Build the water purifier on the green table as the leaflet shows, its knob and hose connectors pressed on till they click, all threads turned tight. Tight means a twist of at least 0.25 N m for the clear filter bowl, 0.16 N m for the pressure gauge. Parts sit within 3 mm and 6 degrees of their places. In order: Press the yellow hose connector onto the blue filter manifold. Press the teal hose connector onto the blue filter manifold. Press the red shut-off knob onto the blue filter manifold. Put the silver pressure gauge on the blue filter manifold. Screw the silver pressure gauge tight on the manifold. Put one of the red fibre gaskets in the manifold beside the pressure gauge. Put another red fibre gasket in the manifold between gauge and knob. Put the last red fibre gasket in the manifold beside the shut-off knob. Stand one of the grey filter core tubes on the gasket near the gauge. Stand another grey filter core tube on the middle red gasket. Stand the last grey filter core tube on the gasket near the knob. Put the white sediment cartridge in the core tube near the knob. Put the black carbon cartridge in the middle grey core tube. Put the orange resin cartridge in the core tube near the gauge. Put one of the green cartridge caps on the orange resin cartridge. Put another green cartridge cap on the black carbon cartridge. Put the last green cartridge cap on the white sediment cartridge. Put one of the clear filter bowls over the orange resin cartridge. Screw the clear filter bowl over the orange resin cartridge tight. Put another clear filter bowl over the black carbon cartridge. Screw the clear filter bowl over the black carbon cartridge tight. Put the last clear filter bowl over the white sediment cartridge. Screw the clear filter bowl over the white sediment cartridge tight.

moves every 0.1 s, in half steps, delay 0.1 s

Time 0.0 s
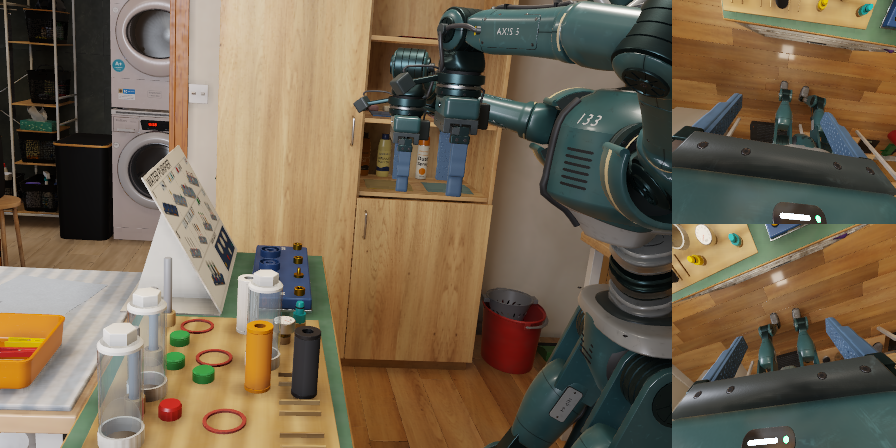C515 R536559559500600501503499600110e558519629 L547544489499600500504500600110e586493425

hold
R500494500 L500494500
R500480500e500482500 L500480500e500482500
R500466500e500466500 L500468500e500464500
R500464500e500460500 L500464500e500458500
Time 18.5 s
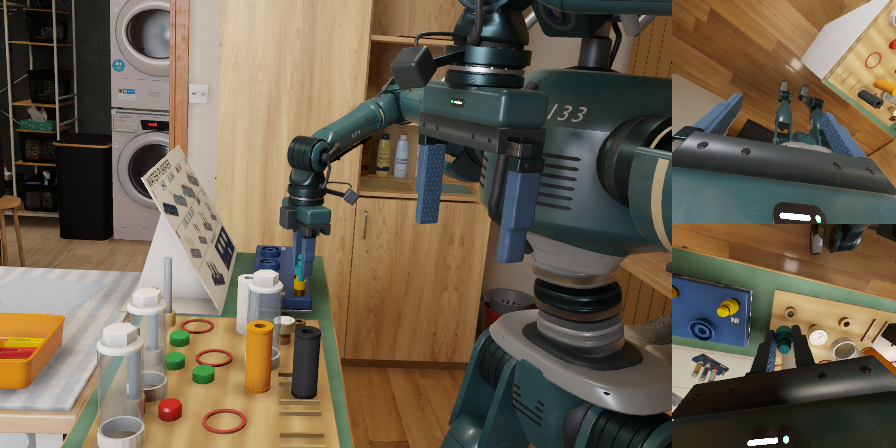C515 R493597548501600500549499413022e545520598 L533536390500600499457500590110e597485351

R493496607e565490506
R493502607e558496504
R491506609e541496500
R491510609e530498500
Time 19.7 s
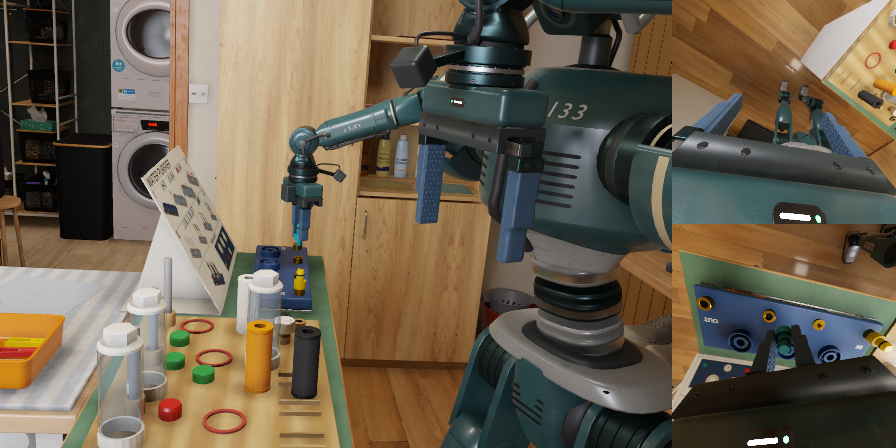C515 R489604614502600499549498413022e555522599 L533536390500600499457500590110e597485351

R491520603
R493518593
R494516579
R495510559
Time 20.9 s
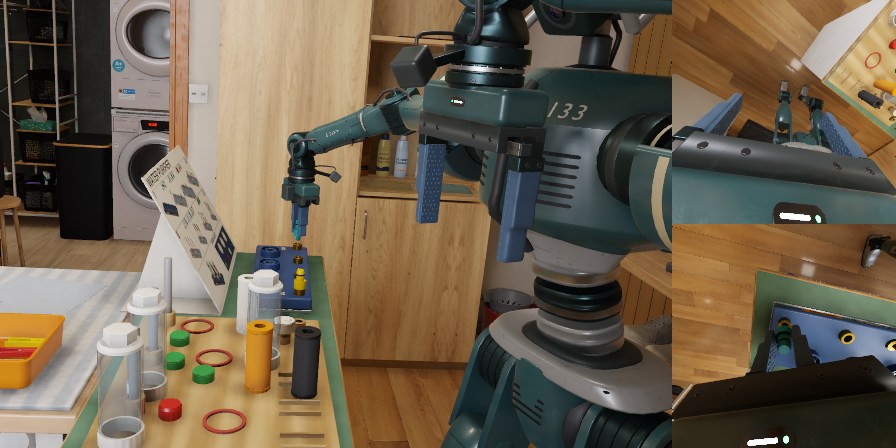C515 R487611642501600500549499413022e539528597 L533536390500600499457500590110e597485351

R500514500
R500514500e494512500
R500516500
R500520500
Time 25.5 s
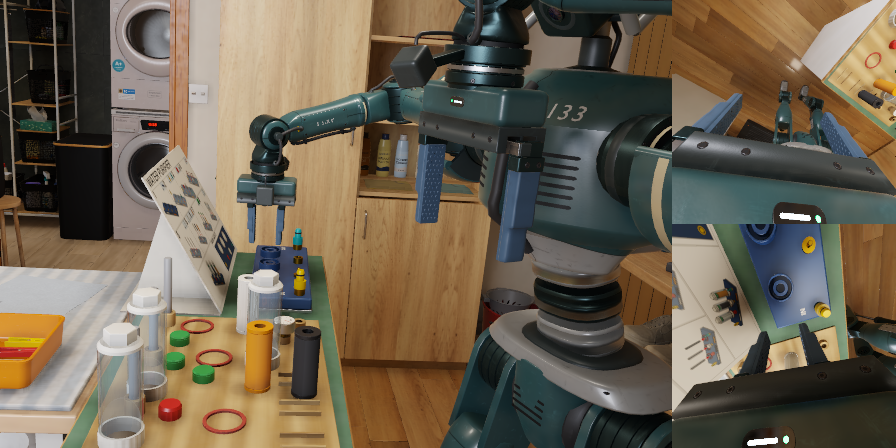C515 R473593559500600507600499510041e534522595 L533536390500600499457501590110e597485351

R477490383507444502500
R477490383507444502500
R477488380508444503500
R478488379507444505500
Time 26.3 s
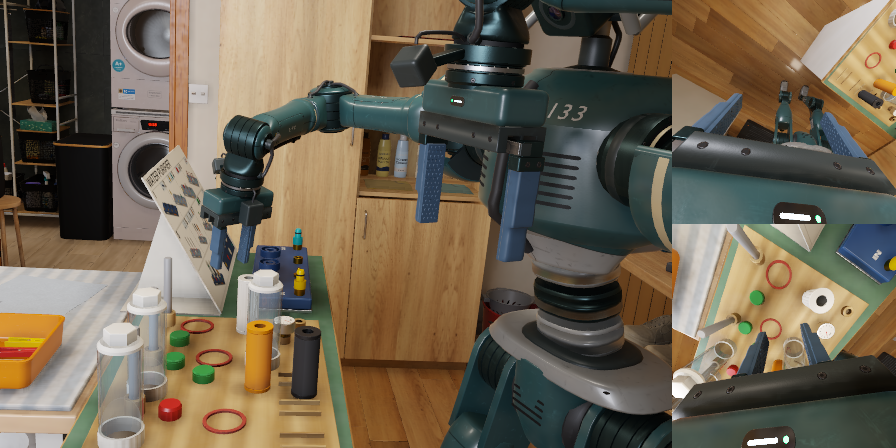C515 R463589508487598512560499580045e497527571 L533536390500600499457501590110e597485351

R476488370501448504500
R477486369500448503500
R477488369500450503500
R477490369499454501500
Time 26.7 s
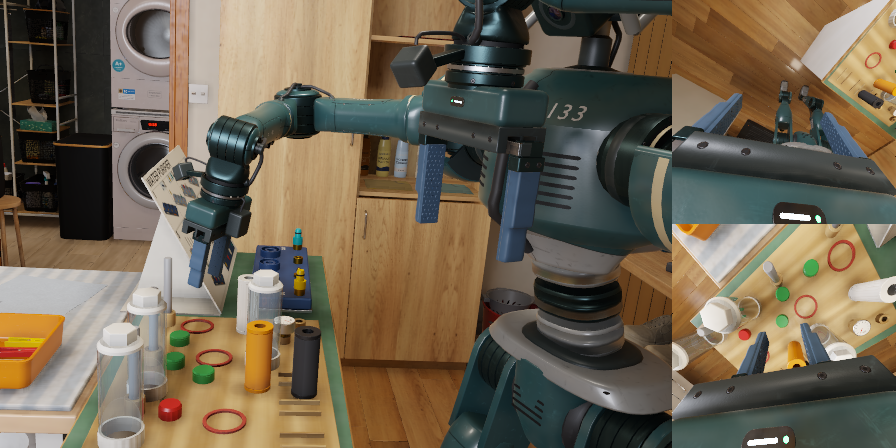C515 R458586480481598506526499597045e484528550 L533536390500600499457501590110e597485351

R479510376499460501500
R482536389499464501500
R486572420500474500500
R493600463
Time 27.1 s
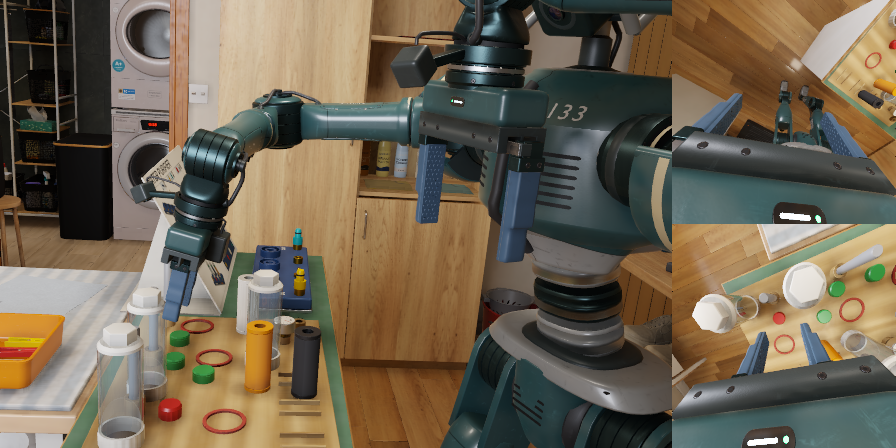C515 R454593457480598501500499600045e479532529 L533536390500600499457500590110e597485351

R498606491499498501500
R500594503
R501570504
R500548503
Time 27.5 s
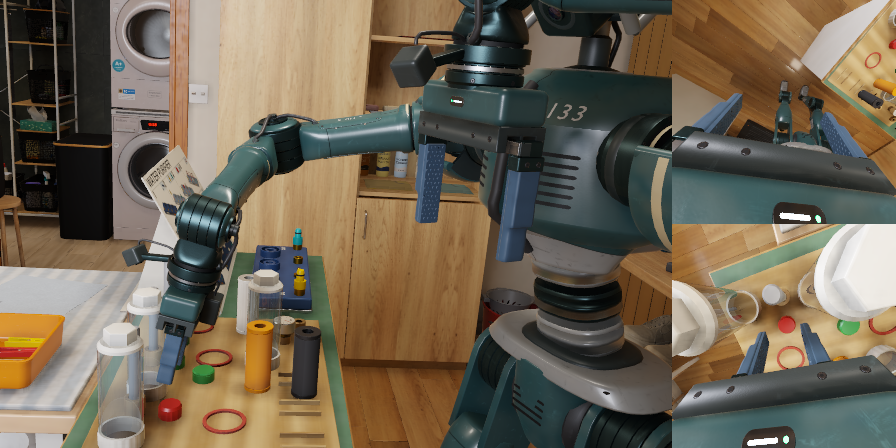C515 R454612456480598501499499600045e480541526 L533536390500600499457500590110e597485351

R500526500
hold
hold
R499502501
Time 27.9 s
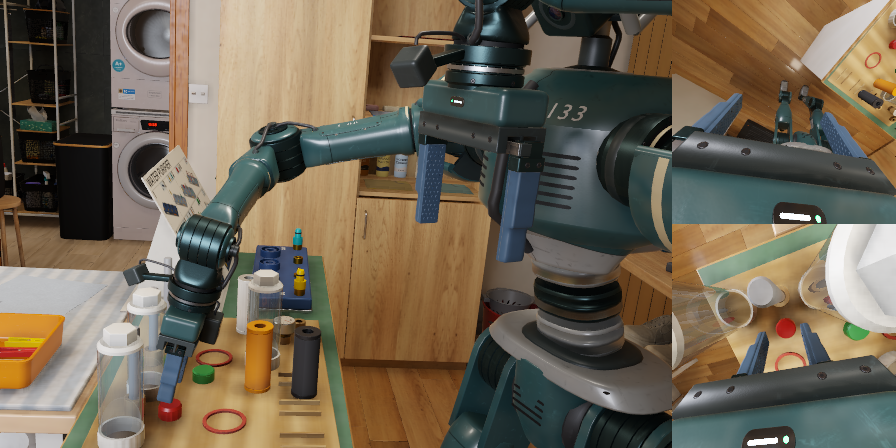C515 R454616456480598500499499600045e481542526 L533536390500600499457500590110e597485351

R499510501
R501520501
R501530501
R501536501
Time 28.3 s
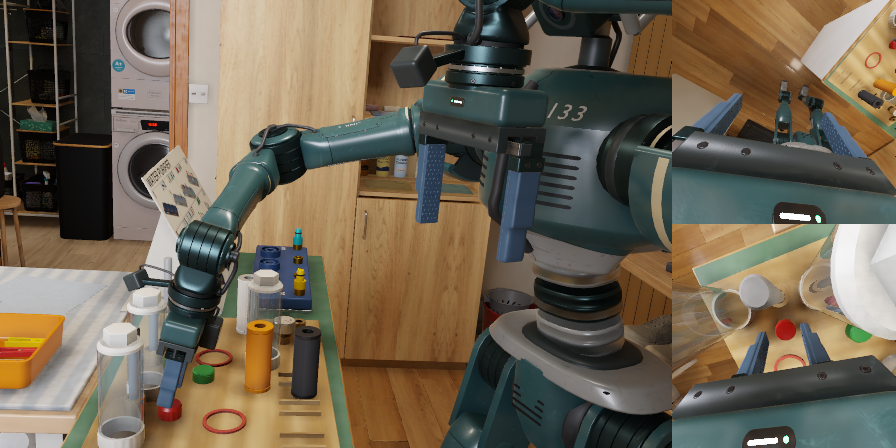C515 R454620456479598500499499600045e481544526 L533536390500600499457500590110e597485351

R499532501
R500522500
hold
R500502500
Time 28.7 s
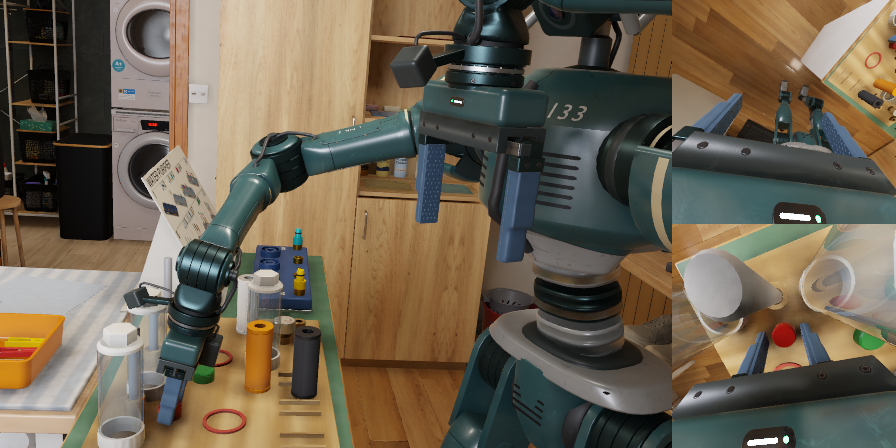C515 R454625456480598500499499600045e482547525 L533536390500600499457500590110e597485351

hold
R500500500500500500478
R500500500
hold
hold
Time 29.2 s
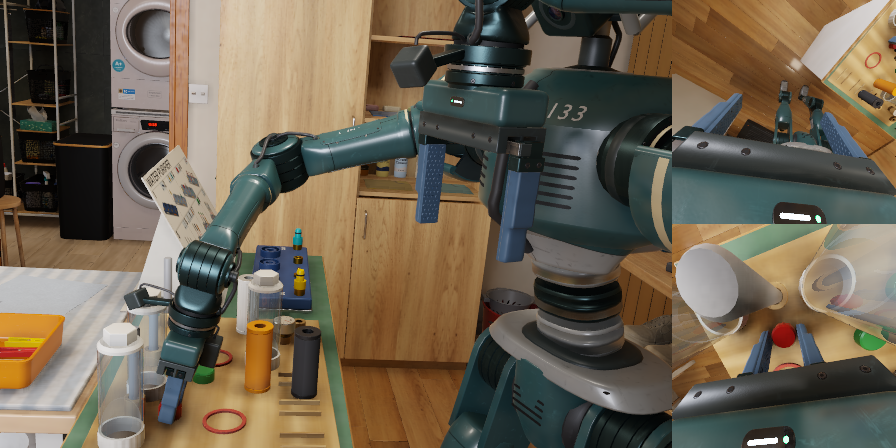C515 R454625456480598500499499600031e482546525 L533536390500600499457500590110e597485351

hold
hold
R500500500500500500491
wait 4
R500486500
R500468500
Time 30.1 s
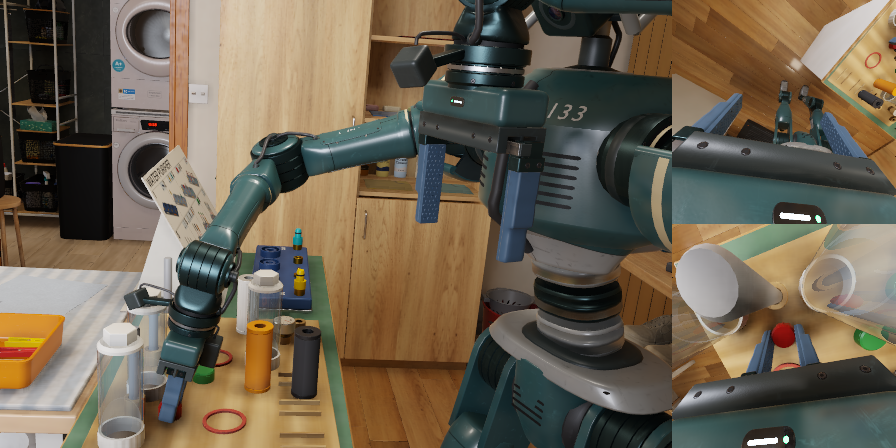C515 R454623456479598500499500600030e481546525 L533536390500600499457500590110e597485351

R500444500
R501426501
R500408500
R500396500e491446511
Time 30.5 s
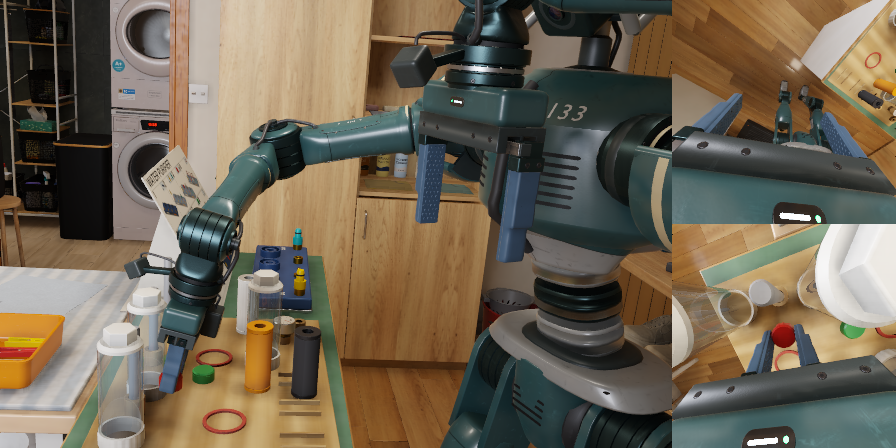C515 R454609456479598500499500600030e480539528 L533536390500600499457500590110e597485351

R500392500
R501394504
R505402523501504499500
R511414547500510500500
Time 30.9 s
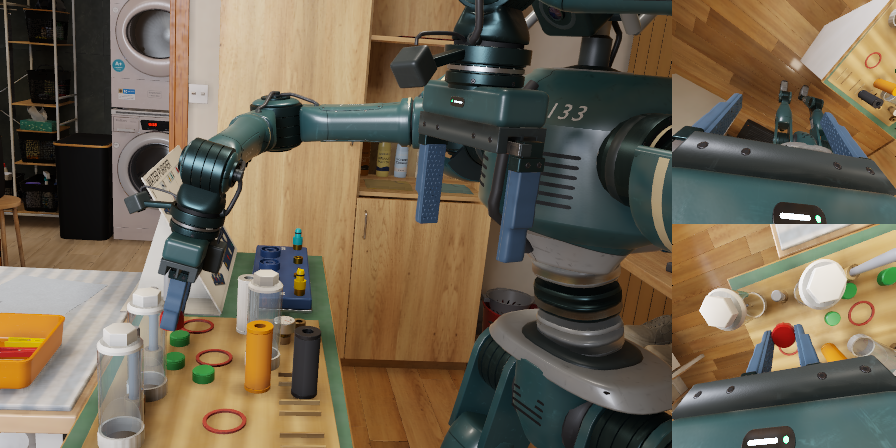C515 R454584459479598501501499600030e479528531 L533536390500600499457500590110e597485351

R519446574500518500500
R526478596501522499500
R527496606501526499500
R527500606500528500500
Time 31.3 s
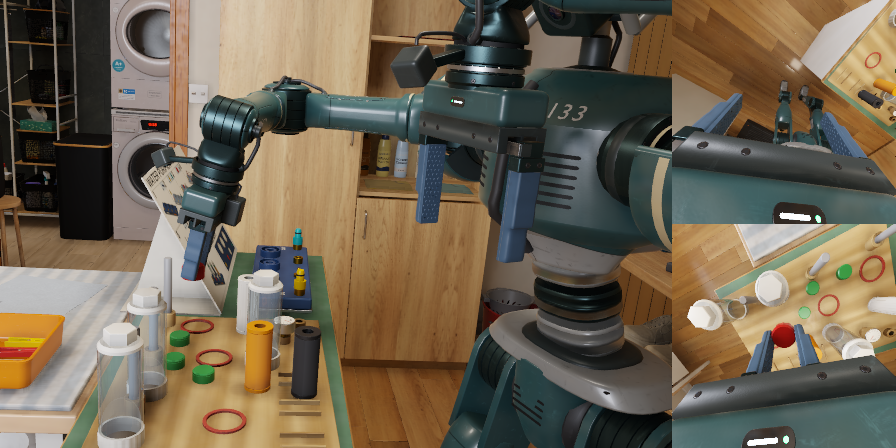C515 R459579477480598504515499599030e483525548 L533536390500600499457500590110e597485351

R528502607500530500500
R529500609501532499500
R529500609501532499500
R527502606501532499500
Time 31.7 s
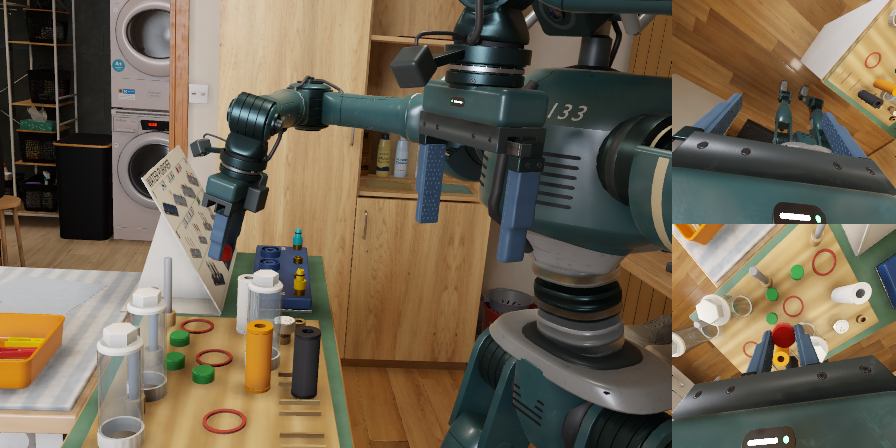C515 R465579500481598508537499593030e494525568 L533536390500600500457500590110e597485351

R528504607500534500500
R528506607500534500500
R529512606501534499500
R528522605501534499500
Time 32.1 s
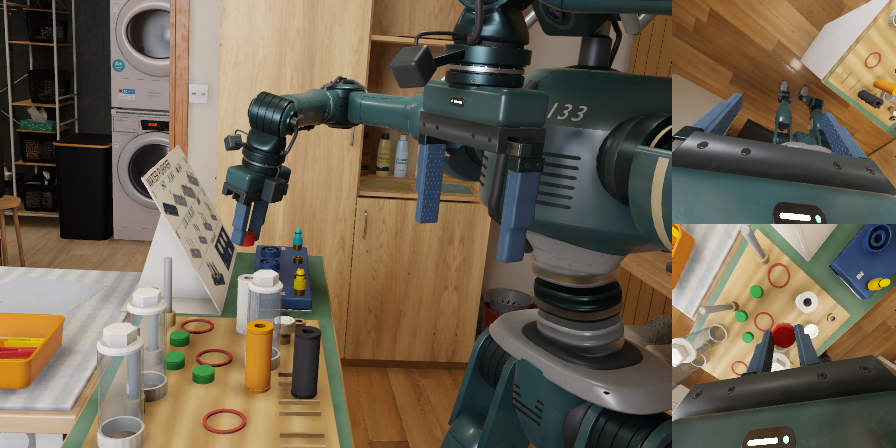C515 R471580523484598513559499581030e511525584 L533536390500600499457500590110e597485351

R527530600500532500500
R527536600500530500500
R527538600500532500500
R527540600501532499500e582494530 Le501500499
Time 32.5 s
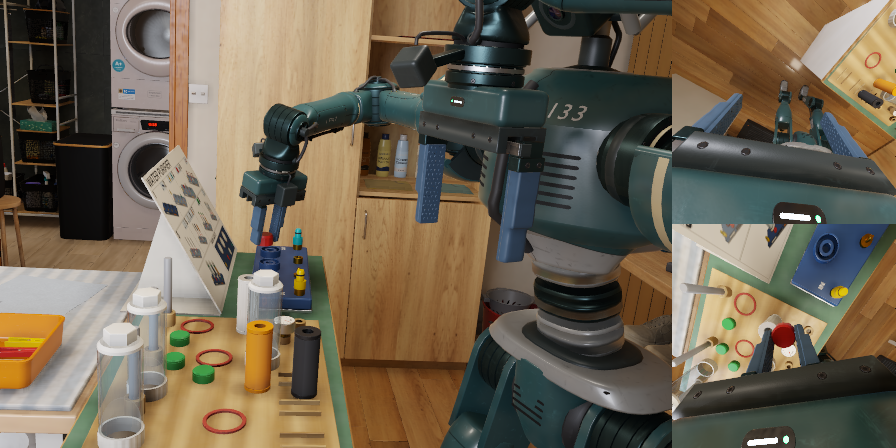C515 R477587544487598516577499564030e529523594 L533536390500600499457500590110e597485351

R527540600501530499500e578496523
R525538599501528501500e577492519
R528538599501528501500e572490513
R527538597500528500500
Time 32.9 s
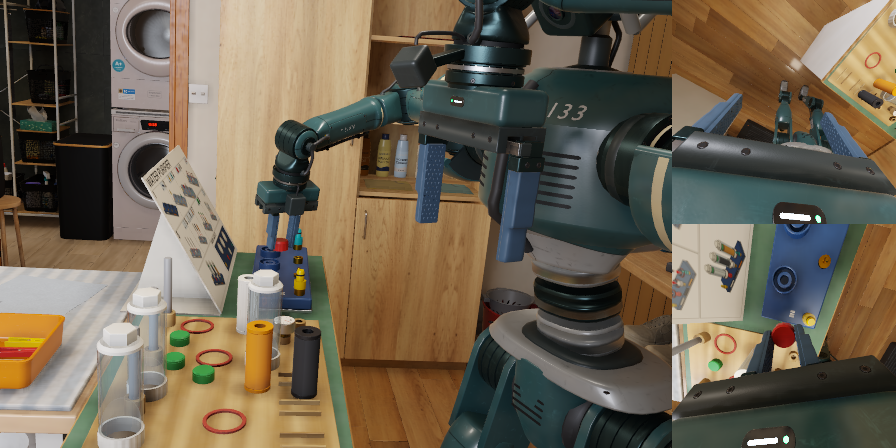C515 R483596565491598519589499546030e546521598 L533536390500600499457500590110e597485351

R525540599500526500500
R526538596500524500500
R525540586500520500500
R518540567500514500500e520500501
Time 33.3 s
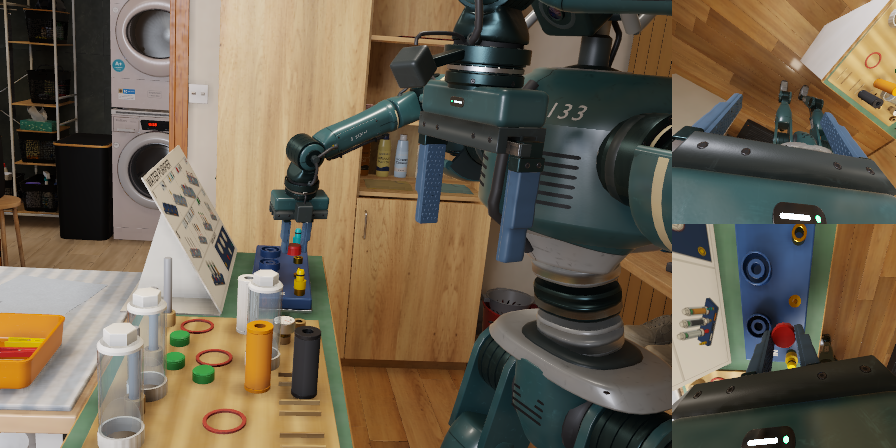C515 R489604585495598519596499529030e555519598 L533536390500600499457500590110e597485351

R511536544501508499500e510508502
R506528524500506500500e497506500
R502514509e497498500
R503504503
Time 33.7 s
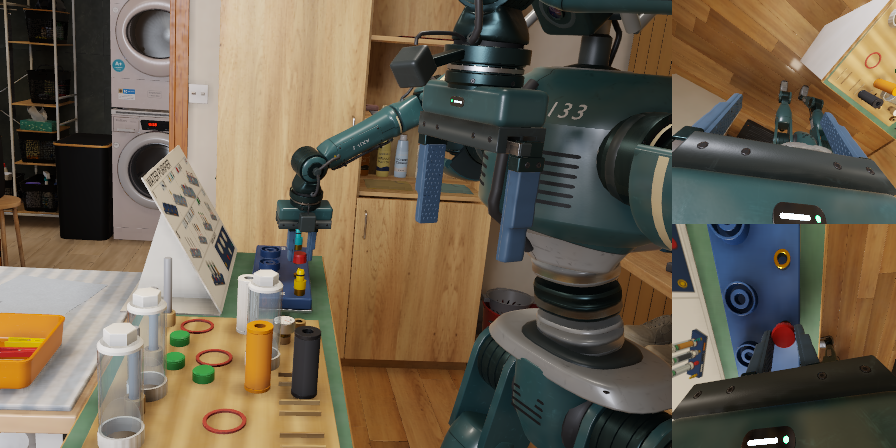C515 R490610591496598520597499525030e556520599 L533536390500600499457500590110e597485351

hold
hold
R499508499
R499514499
R499516499
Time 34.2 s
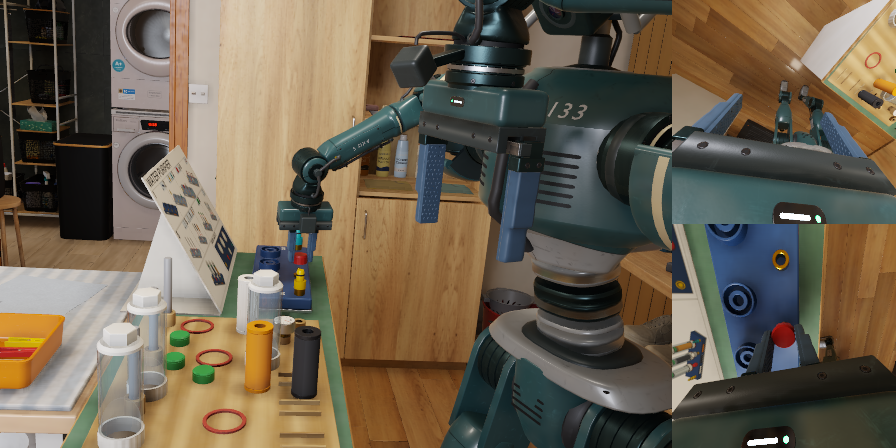C515 R490612591496598520597499525030e555520599 L533536390500600499457500590110e597485351

R500514500
R500516500
R500518500
R500520500
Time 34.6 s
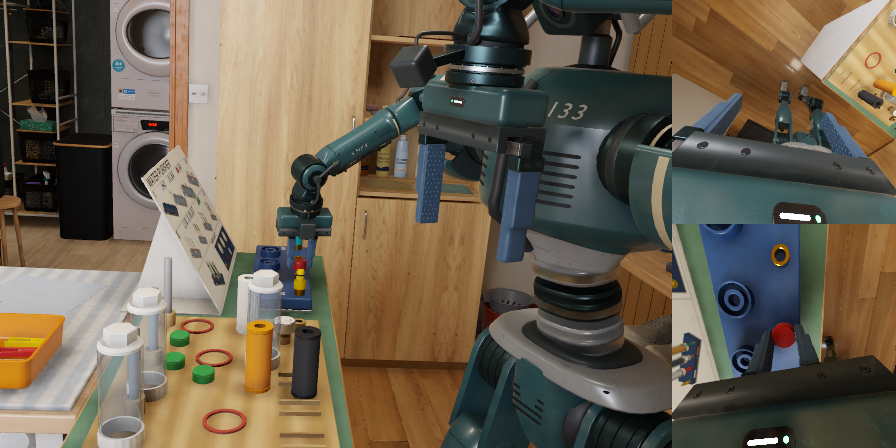C515 R490615591496598520597499525030e553520598 L533536390500600499457500590110e597485351

R500520500
R500520500e492512500
R500526500500500500500e489510500
R500526500e492508500
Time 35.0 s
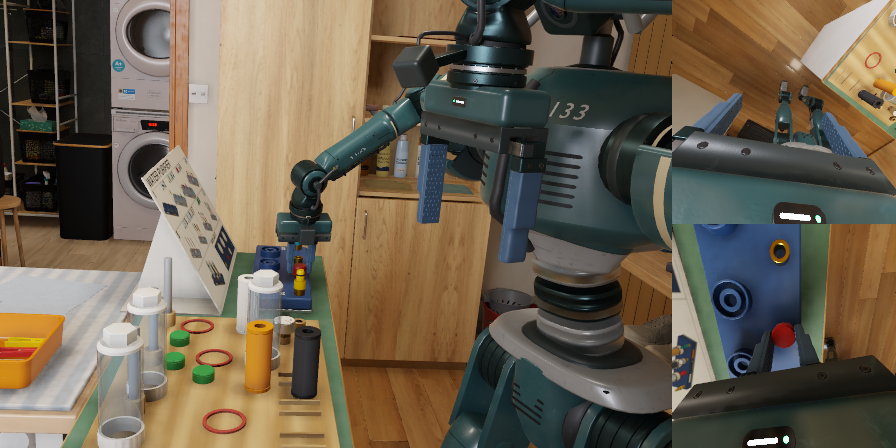C515 R490617591495598521597499525030e551521598 L534537389500600500457500590110e597485351

Re492504500
hold
hold
R500512500
R500500500
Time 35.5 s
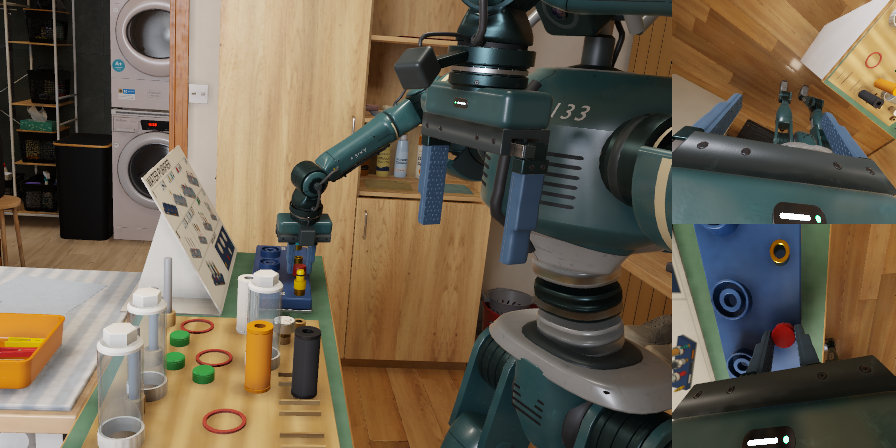C515 R490617591495598521597500525030e552521598 L534537389500600500457500590110e597485351

R500496500
hold
hold
hold
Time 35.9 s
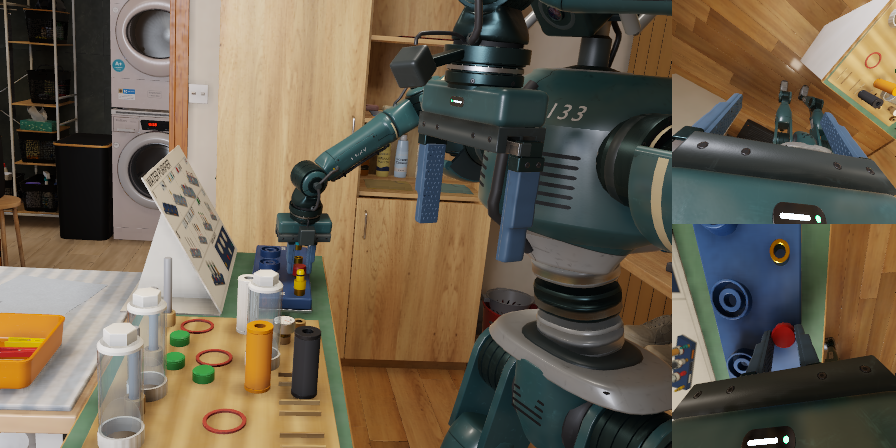C515 R490617591496598520597499525030e552521598 L533536390500600499457500590110e597485351

R500500500500500500500
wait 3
R500500500500500500514
hold
hold
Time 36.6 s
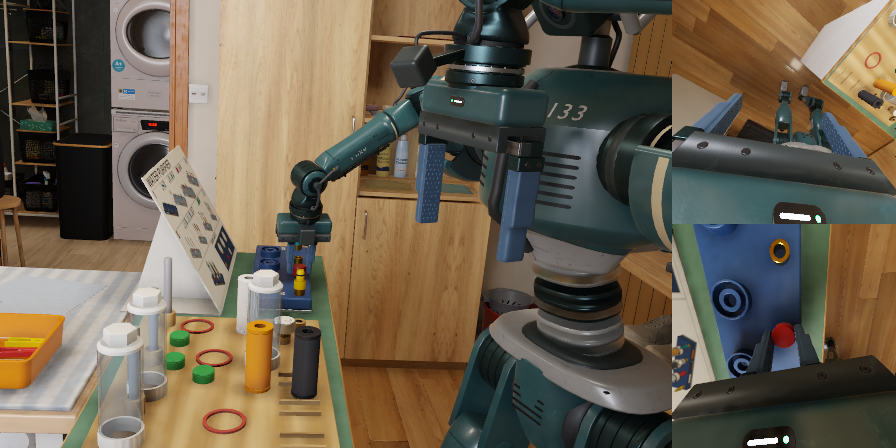C515 R490617591495598520597499525039e552521598 L533536390500600499457500590110e597485351

hold
hold
R501490499
R500476494500502500500
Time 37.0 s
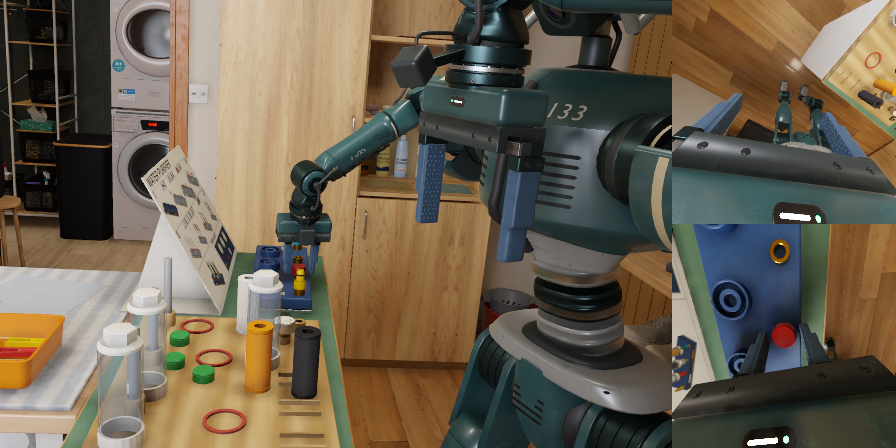C515 R490617591496598520597499525044e552521598 L533536390500600499457500590110e597485351

R500462479499508501500
R499452460496514501500
R498450439494522503500e508508500
R499452425493530504503
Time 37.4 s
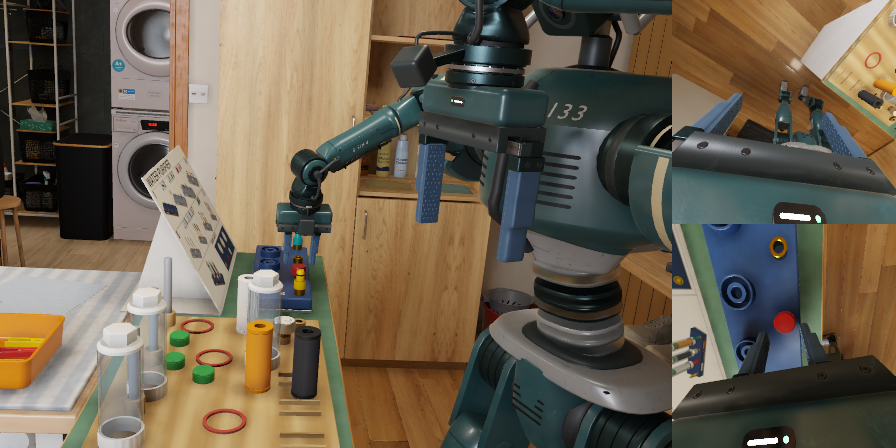C515 R490608585496598519598501517044e555520599 L533536390500600499457500590110e597485351

R496456419491534505500
R496460422491536502500
R498466426491536502500
R497474429493536504504
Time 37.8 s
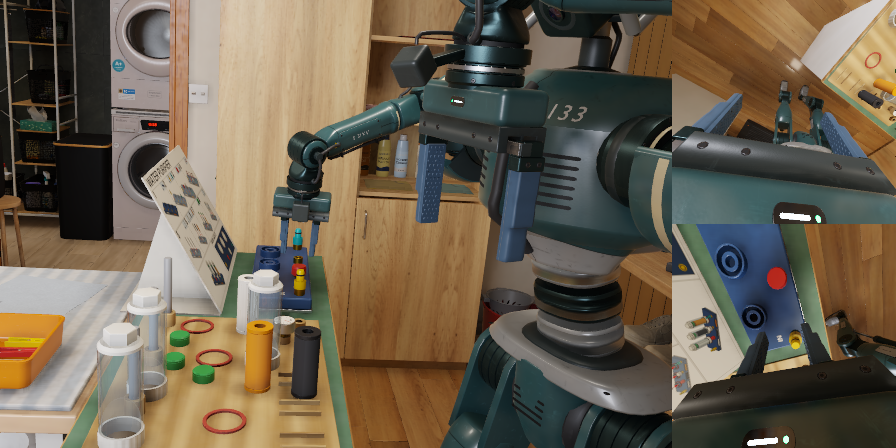C515 R490599569497599514600504492047e551522598 L533536390500600499457500590110e597485351

R497482432493536504500
R497490432493536501500e460514498
R497496432493536501500
R497500432493536501500
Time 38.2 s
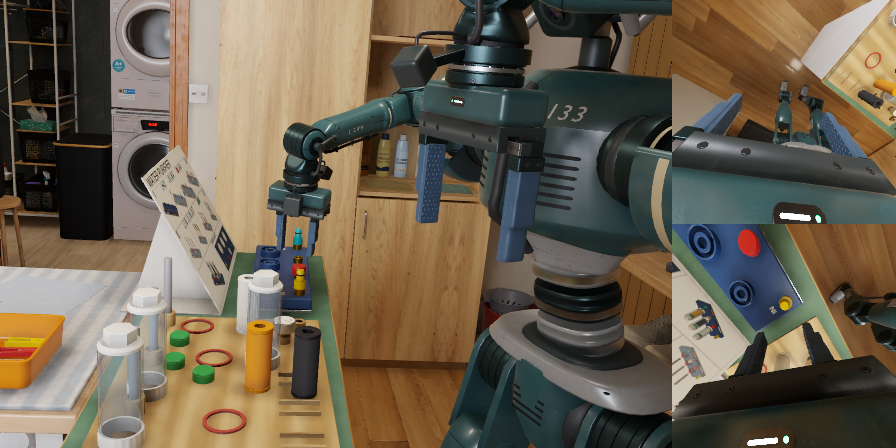C515 R489595554499599510594505466051e543524598 L533536390500600499457500590110e597485351

R499502431493536501500
R499500428493536501500
R498500423493536501500
R498502421493536501500
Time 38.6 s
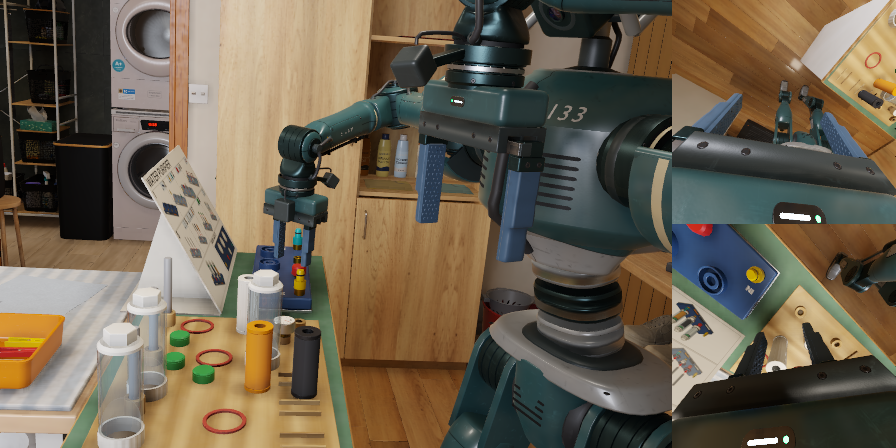C515 R489595537500600505580503440051e531525594 L533536390500600499457500590110e597485351

R498514421492534500500
R499530422493532498500
R498550445496522498500
R498562474497510500500
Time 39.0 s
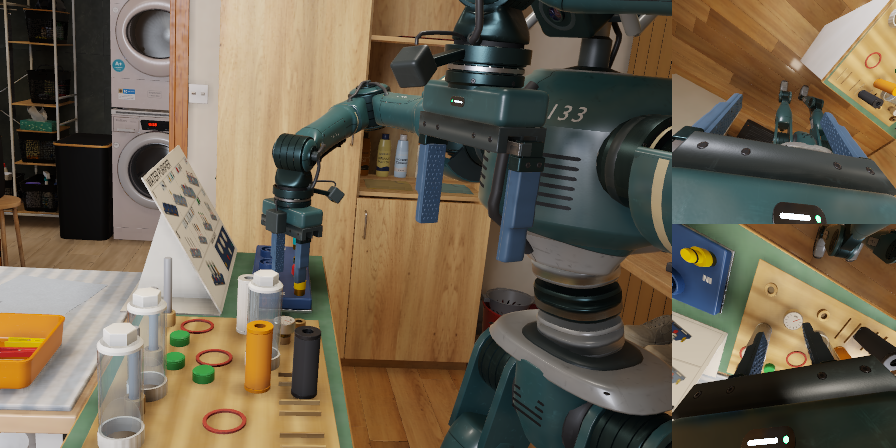C515 R489599523501600501566500425051e516526588 L533536390500600499457500590110e597485351

R500556494
R500540500
R500522500
hold
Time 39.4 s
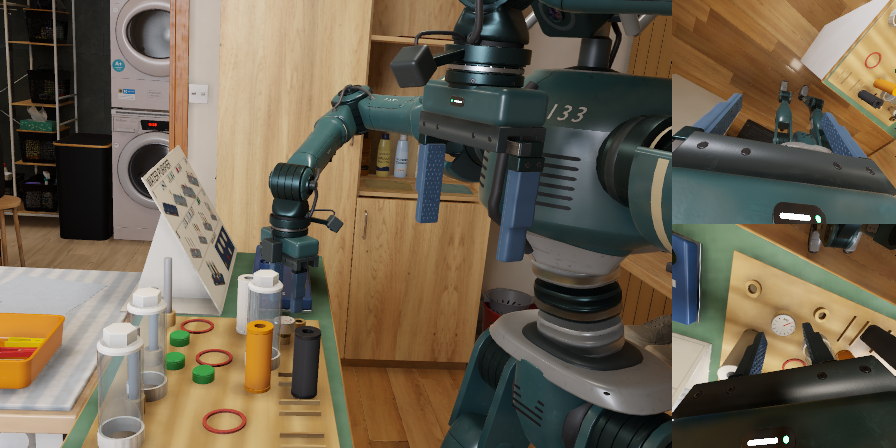C515 R488610521501600500564500423051e513528586 L533536390500600499457500590110e597485351

hold
R500508503
R499520501
R499534501
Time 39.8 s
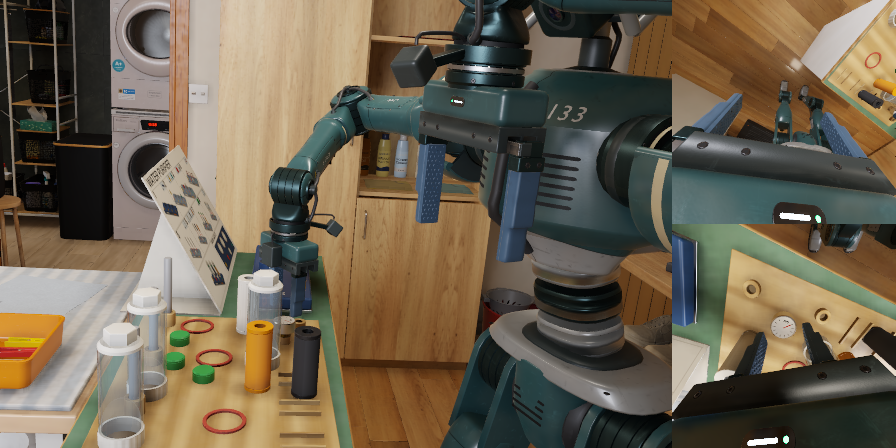C515 R488612521501600500564500423051e513528585 L533536390500600499457500590110e597485351

R500538500e485504489
R500532500e485502489
R500522500
R500512500
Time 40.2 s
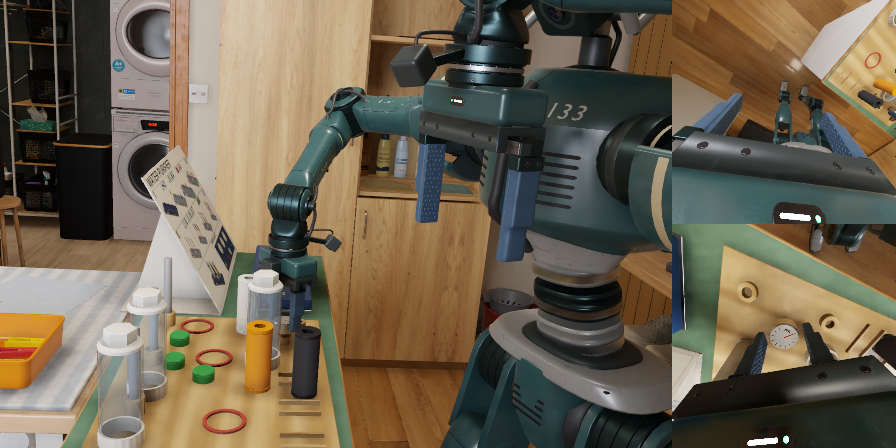C515 R488619521501600500564500423051e510529583 L533537390500600499457500590110e597485351

hold
R500500500
R500500500500500500482
hold
hold
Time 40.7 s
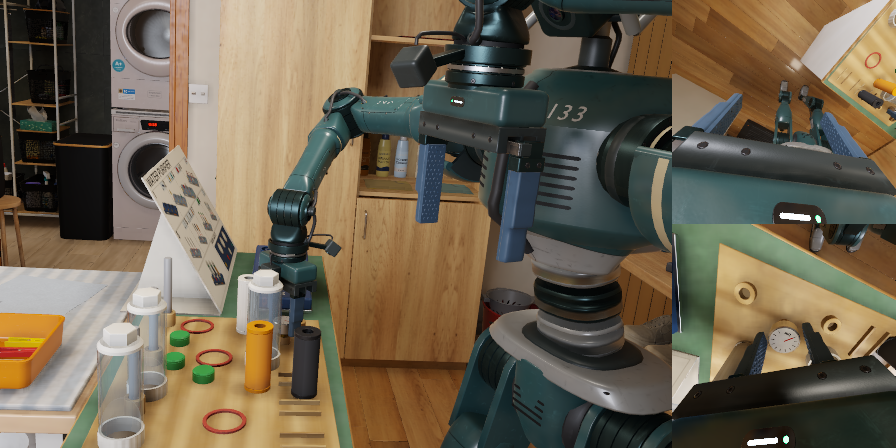C515 R488620521501600500564500423044e510529583 L533536390500600499457500590110e597485351

hold
hold
R500500500500500500493
R500500500500500500504
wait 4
R500486500
R500470500
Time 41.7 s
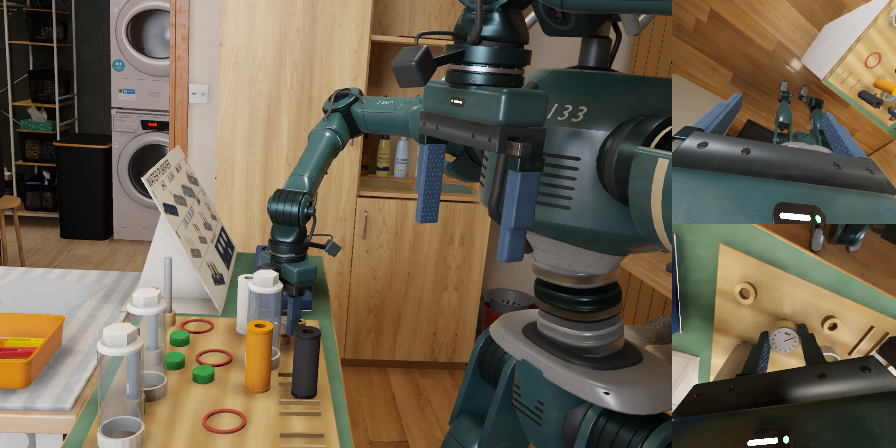C515 R488619521501600500564500423039e510529584 L533536390500600499457500590110e597485351

R500448500
R501430501
R500414508
R500408524
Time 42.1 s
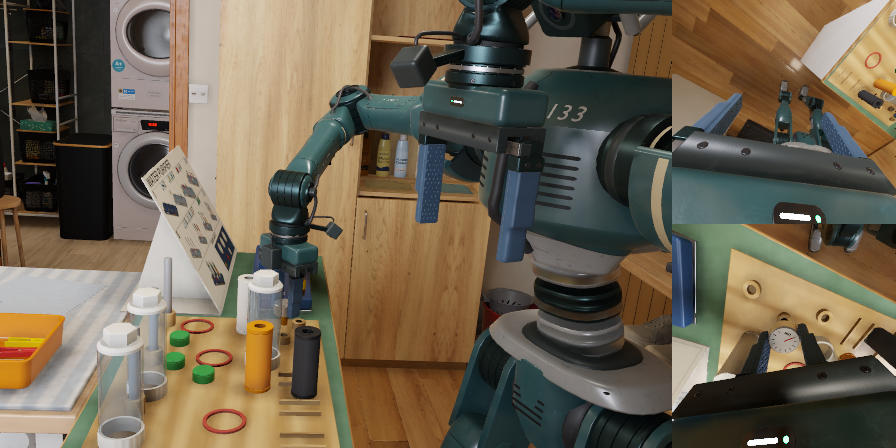C515 R488605522501600500564500423039e516526587 L533536390500600499457500590110e597485351

R500430557
R502462588501498499500
R501486605500496500500
R501498610e598502530 Le501500499
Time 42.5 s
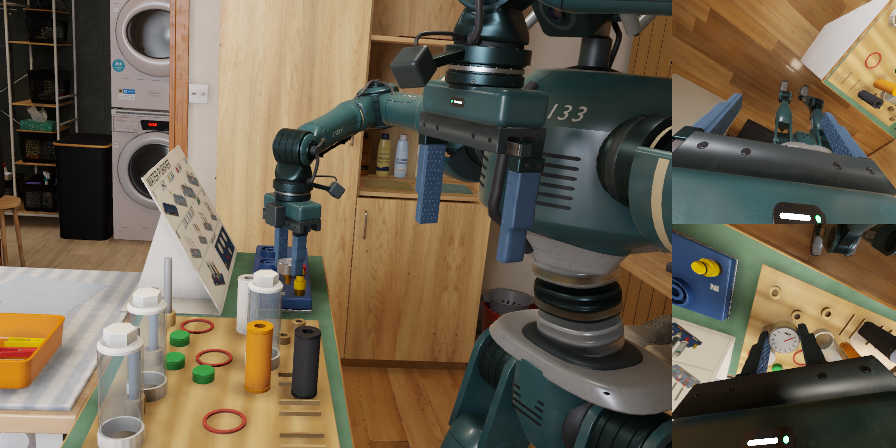C515 R488594535501600500565500424039e534524595 L533536390500600499457500590110e597485351

R501500610500498500500e593504521
R501500610501496499500e580502513
R500500609
R500502609501496501500
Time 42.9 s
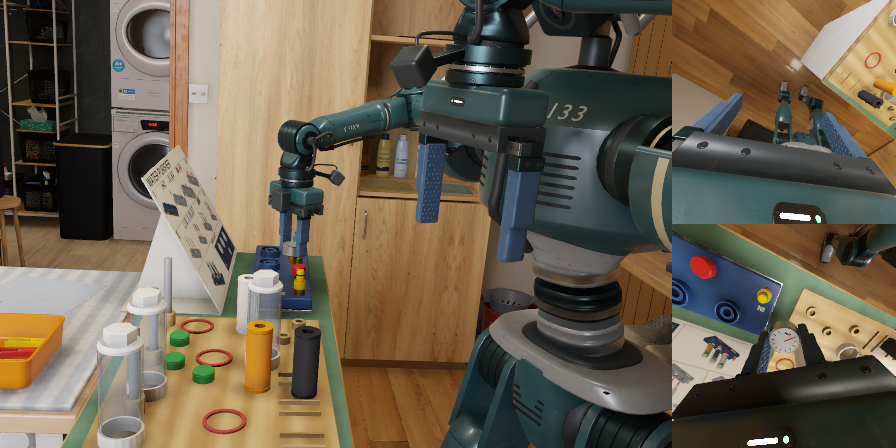C515 R488594561501600500567499425039e551525598 L533536390500600499457500590110e597485351

R501506610
R501510610500496500500e535500500
R500520606e523504501
R498530605e511506500
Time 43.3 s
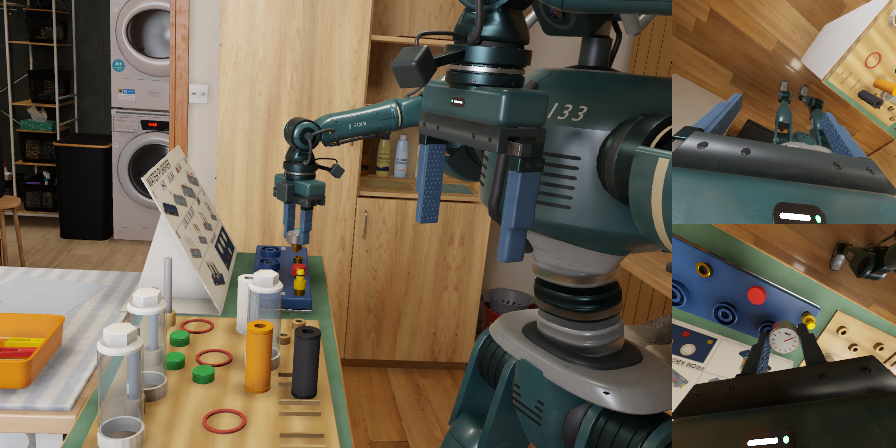C515 R488596582501600499568499427039e559524599 L533537390500600499457500590110e597485351

R500534603501496501500e503506500 Le499502499
R501534602e494508500
R500532592e492506500
R500528576e489510500
